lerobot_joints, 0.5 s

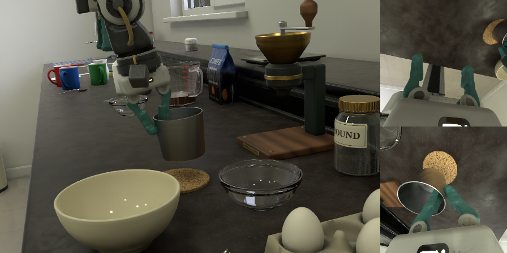R joints -19 30 -18 121 23 21 71, 442 -167 101, 18 0 -98, -98 -3 -18, 2. L joints -20 14 3 113 -1 53 23, 401 36 227, 0 0 -100, 0 -100 0, 72. Torso joints 786. Camera 298 -800 263, 29 92 -25, 95 -32 -7
{"right_j1.pos": -18.9, "right_j2.pos": 30.1, "right_j3.pos": -18.2, "right_j4.pos": 121.4, "right_j5.pos": 23.0, "right_j6.pos": 20.9, "right_j7.pos": 70.9, "right_grip.pos": 2, "left_j1.pos": -20.4, "left_j2.pos": 13.5, "left_j3.pos": 2.5, "left_j4.pos": 113.3, "left_j5.pos": -0.7, "left_j6.pos": 53.3, "left_j7.pos": 23.3, "left_grip.pos": 100, "t1.pos": 786.5}

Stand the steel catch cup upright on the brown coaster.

{"right_j1.pos": -17.8, "right_j2.pos": 28.7, "right_j3.pos": -17.7, "right_j4.pos": 124.5, "right_j5.pos": 23.4, "right_j6.pos": 19.2, "right_j7.pos": 69.5, "right_grip.pos": 0, "left_j1.pos": -20.5, "left_j2.pos": 13.5, "left_j3.pos": 2.5, "left_j4.pos": 113.3, "left_j5.pos": -0.8, "left_j6.pos": 53.3, "left_j7.pos": 23.4, "left_grip.pos": 100, "t1.pos": 786.5}
